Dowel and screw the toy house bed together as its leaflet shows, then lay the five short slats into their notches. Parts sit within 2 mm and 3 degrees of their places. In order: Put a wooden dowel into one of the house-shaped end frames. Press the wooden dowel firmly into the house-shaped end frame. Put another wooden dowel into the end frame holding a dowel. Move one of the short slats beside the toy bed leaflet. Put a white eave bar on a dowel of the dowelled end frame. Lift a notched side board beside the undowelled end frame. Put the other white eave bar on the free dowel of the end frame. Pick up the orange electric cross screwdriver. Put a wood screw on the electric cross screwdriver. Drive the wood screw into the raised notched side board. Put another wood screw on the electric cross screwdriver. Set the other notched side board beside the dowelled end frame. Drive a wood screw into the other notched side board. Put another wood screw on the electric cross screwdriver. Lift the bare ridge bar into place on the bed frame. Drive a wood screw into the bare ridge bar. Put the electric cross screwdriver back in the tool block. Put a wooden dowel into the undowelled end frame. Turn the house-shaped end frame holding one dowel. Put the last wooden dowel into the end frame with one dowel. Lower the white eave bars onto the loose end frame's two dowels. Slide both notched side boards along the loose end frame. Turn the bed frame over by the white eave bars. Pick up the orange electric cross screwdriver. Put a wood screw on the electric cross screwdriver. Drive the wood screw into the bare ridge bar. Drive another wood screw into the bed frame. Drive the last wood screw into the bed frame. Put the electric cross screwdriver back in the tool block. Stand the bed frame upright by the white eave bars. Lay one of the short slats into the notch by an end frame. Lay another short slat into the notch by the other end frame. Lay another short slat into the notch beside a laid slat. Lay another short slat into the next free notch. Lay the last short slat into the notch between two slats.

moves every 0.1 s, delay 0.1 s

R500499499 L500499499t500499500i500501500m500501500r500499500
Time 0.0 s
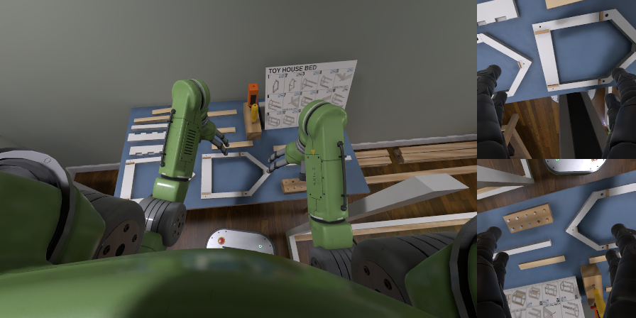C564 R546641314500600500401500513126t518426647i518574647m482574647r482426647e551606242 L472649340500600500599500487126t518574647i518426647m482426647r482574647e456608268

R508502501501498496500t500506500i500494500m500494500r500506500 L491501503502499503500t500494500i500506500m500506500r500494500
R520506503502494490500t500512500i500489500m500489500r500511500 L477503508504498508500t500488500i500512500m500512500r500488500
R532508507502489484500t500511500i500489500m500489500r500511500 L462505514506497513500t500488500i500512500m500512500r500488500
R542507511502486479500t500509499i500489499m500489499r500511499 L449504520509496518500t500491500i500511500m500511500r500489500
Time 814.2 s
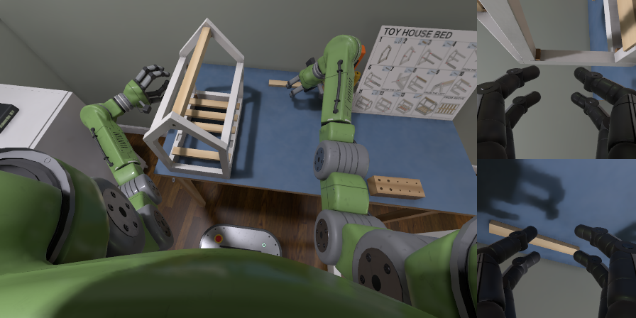C564 R563636402485589544407502463044t518470647i518530646m482530647r482470646e561597300 L436619392574500567500600499040t518528646i518472646m482472647r482528647e433623285

R501494553516518503500
R501500549518521504500
R500509535518520503500
R499517520516518503500
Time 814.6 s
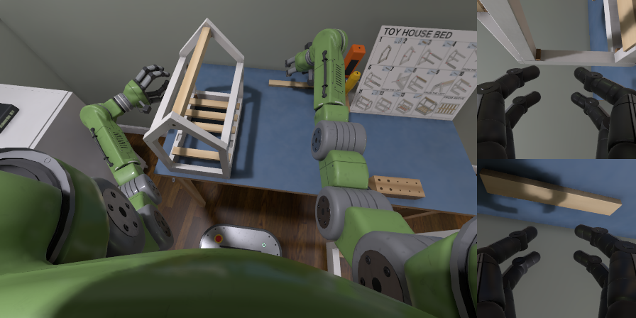C564 R564633426495577563401503488044t518470647i518530646m482530647r482470646e559592310 L436619392574500567500600499040t518528646i518472646m482472647r482528647e433623285

R500524507512514502500
R500525501508509501500
R500517499505504501500
hold
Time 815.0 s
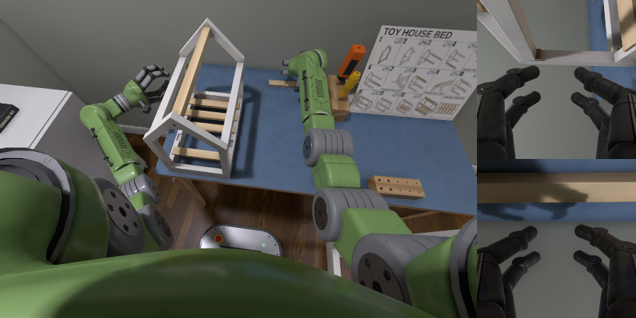C564 R564643432507565575400500510044t518470647i518530646m482530647r482470646e555600307 L436618392574500567500600500040t518528646i518472646m482472647r482528647e433623285

hold
R500499498
hold
R501500499
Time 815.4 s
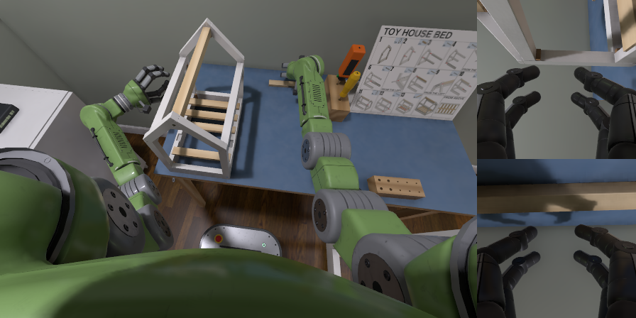C564 R564644432507564576400499510044t518470647i518530646m482530647r482470646e555601307 L436619392574500567500600500040t518528646i518472646m482472647r482528647e433623285

R502504501500501499500
R503509502
R502511501
R501510499
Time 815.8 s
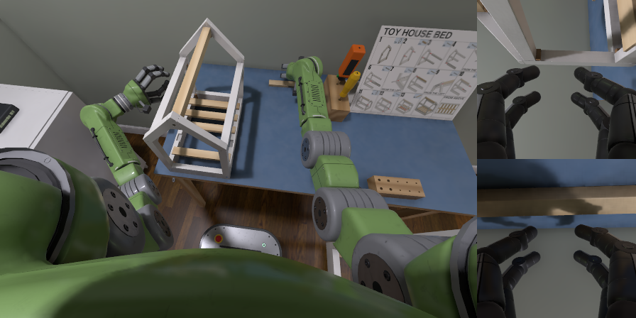C564 R564647433509564576401500511044t518470647i518530646m482530647r482470646e555600308 L436619392574500567500600500040t518528646i518472646m482472647r482528647e433623285

R501505499
R501501497
R500500489
R498500480
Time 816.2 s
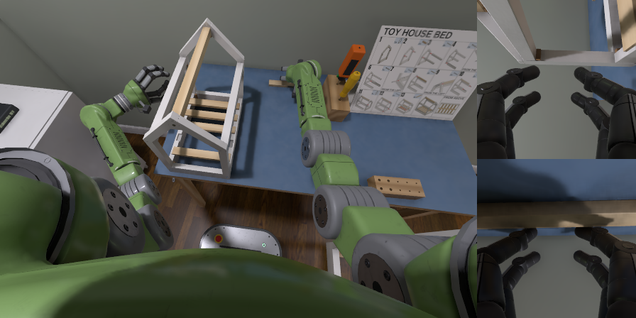C564 R564649433509564576401500511044t518470647i518530646m482530647r482470646e555602307 L436619391574500567500600500040t518528646i518472646m482472647r482528647e433623285

R496500470
R495499462500501500500
R495499458
R494500457
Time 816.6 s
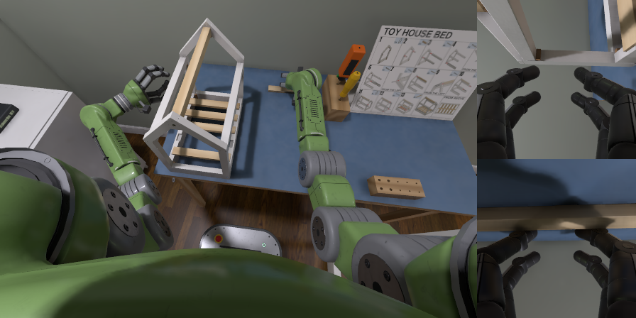C564 R563649421509564576401500511044t518470647i518530646m482530647r482470646e554610296 L436619391574500567500600500040t518528646i518472646m482472647r482528647e433623285

R494500456500501500500
R495500456
R495500456
R495500456500501500500
